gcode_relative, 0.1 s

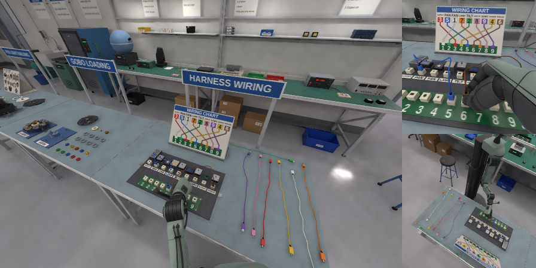R 471 -283 859, 55 4 -83, 13 -99 4, 0, tips 19 45 148, 22 70 151, 8 54 76, -13 52 67. Base. Head -49 39. Camera 87 -64 1584, 52 -58 -63, -75 -66 0

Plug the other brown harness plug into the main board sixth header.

G91 G1 X-0.1 Y0.3 Z-1.9 A0.7 B0.0 C0.0 S0.0
